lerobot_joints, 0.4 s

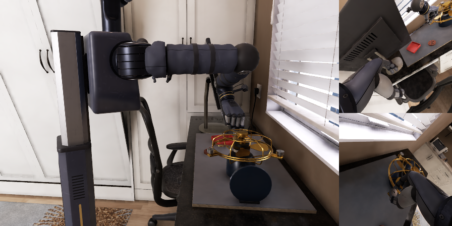R joints 92 23 -110 92 83 -106 169, 534 -178 143, 0 0 -100, -17 -99 0, 9, tips 14 30 124, 16 63 125, 7 45 62, -10 43 56, -22 42 51. L joints 81 98 -63 134 98 -64 8, 410 321 326, 0 0 -100, -87 49 0, 56, tips 15 -11 125, 24 -82 125, 6 -82 125, -10 -40 66, -22 -39 59. Torso joints 712. Base. Camera -117 -932 454, 41 89 -23, 91 -42 -2
{"right_j1.pos": 92.5, "right_j2.pos": 23.1, "right_j3.pos": -110.3, "right_j4.pos": 92.0, "right_j5.pos": 82.9, "right_j6.pos": -106.4, "right_j7.pos": 168.6, "right_grip.pos": 9, "right_thumb_x.pos": 14.0, "right_thumb_y.pos": 29.9, "right_thumb_z.pos": 124.1, "right_index_x.pos": 15.5, "right_index_y.pos": 63.1, "right_index_z.pos": 124.5, "right_middle_x.pos": 6.9, "right_middle_y.pos": 44.8, "right_middle_z.pos": 62.2, "right_ring_x.pos": -10.0, "right_ring_y.pos": 43.2, "right_ring_z.pos": 55.7, "right_little_x.pos": -21.9, "right_little_y.pos": 41.9, "right_little_z.pos": 51.1, "left_j1.pos": 81.4, "left_j2.pos": 98.1, "left_j3.pos": -63.5, "left_j4.pos": 133.8, "left_j5.pos": 97.8, "left_j6.pos": -64.4, "left_j7.pos": 8.3, "left_grip.pos": 59, "left_thumb_x.pos": 14.7, "left_thumb_y.pos": -10.8, "left_thumb_z.pos": 124.7, "left_index_x.pos": 23.9, "left_index_y.pos": -81.9, "left_index_z.pos": 125.5, "left_middle_x.pos": 6.0, "left_middle_y.pos": -82.2, "left_middle_z.pos": 125.3, "left_ring_x.pos": -9.7, "left_ring_y.pos": -40.1, "left_ring_z.pos": 65.7, "left_little_x.pos": -21.7, "left_little_y.pos": -39.3, "left_little_z.pos": 59.2, "t1.pos": 711.7, "forward.pos": 0.0, "left.pos": 0.0, "turn_left.pos": 0.0}

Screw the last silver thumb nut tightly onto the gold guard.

{"right_j1.pos": 95.6, "right_j2.pos": 22.5, "right_j3.pos": -114.1, "right_j4.pos": 93.4, "right_j5.pos": 84.0, "right_j6.pos": -103.4, "right_j7.pos": 166.6, "right_grip.pos": 11, "right_thumb_x.pos": 13.8, "right_thumb_y.pos": 28.2, "right_thumb_z.pos": 124.1, "right_index_x.pos": 15.7, "right_index_y.pos": 65.2, "right_index_z.pos": 124.8, "right_middle_x.pos": 6.8, "right_middle_y.pos": 44.8, "right_middle_z.pos": 62.1, "right_ring_x.pos": -10.2, "right_ring_y.pos": 42.5, "right_ring_z.pos": 55.9, "right_little_x.pos": -21.3, "right_little_y.pos": 41.5, "right_little_z.pos": 51.2, "left_j1.pos": 81.6, "left_j2.pos": 97.9, "left_j3.pos": -63.2, "left_j4.pos": 133.6, "left_j5.pos": 98.1, "left_j6.pos": -64.9, "left_j7.pos": 8.4, "left_grip.pos": 59, "left_thumb_x.pos": 14.8, "left_thumb_y.pos": -10.4, "left_thumb_z.pos": 124.7, "left_index_x.pos": 23.9, "left_index_y.pos": -81.8, "left_index_z.pos": 125.5, "left_middle_x.pos": 6.0, "left_middle_y.pos": -82.1, "left_middle_z.pos": 125.3, "left_ring_x.pos": -9.7, "left_ring_y.pos": -40.1, "left_ring_z.pos": 65.7, "left_little_x.pos": -21.4, "left_little_y.pos": -39.2, "left_little_z.pos": 59.0, "t1.pos": 708.9, "forward.pos": 0.0, "left.pos": 0.0, "turn_left.pos": 0.0}
